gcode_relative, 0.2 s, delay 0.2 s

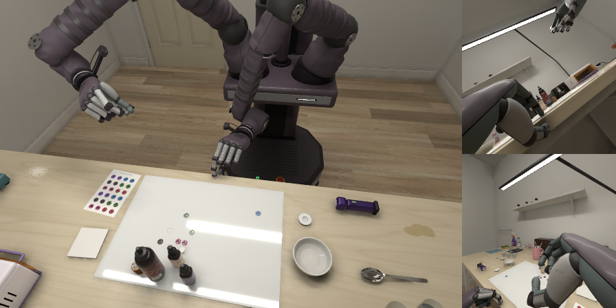R 582 -372 943, 11 80 -59, 84 24 49, 11, tips 16 23 121, 16 62 123, 6 35 80, -9 32 70, -22 32 62. L 584 -165 740, 79 -28 -55, -51 18 -84, 5, tips 15 -27 140, 15 -58 140, 7 -35 80, -8 -32 70, -22 -31 63. Camera 1041 -12 1338, -66 -15 -73, -18 98 -4

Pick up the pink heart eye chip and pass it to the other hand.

T1 G91 G1 X0.0 Y0.0 Z0.0 A0.0 B0.0 C0.0 S10.6
T2 G91 G1 X-2.5 Y1.2 Z-0.3 A-0.9 B-3.1 C0.0 S4.3
